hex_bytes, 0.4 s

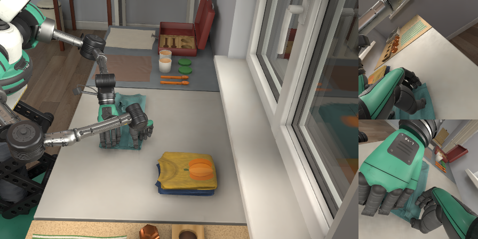R -108 850 1028, 0 100 1, 5 -1 100, 33, tips 15 22 125, 21 71 126, 4 71 125, -12 71 122, -28 73 109. L -224 850 1023, 0 100 1, -19 -1 98, 33, tips 15 -23 124, 21 -71 125, 4 -71 125, -13 -71 122, -28 -74 109. Base. Camera 870, 3 58 81, 100 -6 0

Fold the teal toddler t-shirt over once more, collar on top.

801805844800800800A968008008008008008008008008008008008008008008007FF7FE841800800800AA47FE7F3800800800800800800800800800800800800800800800800
